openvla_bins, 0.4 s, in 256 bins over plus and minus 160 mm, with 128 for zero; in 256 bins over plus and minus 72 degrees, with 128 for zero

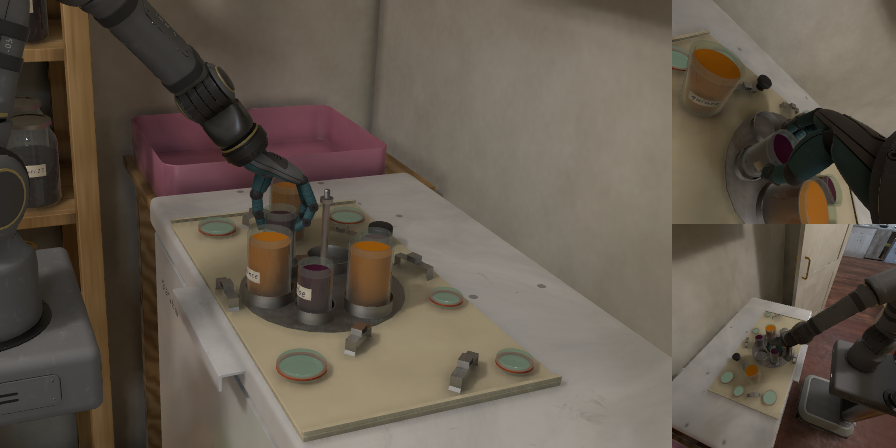R -77 -3 1213, -5 92 39, 98 -3 18, 38, tips 13 11 104, 18 63 105, 3 61 105. Base. Camera 562, 5 -92 -39

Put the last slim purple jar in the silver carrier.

127 141 134 128 128 128 75 128 128 128 128 128 128 128 128 128 128 128 128
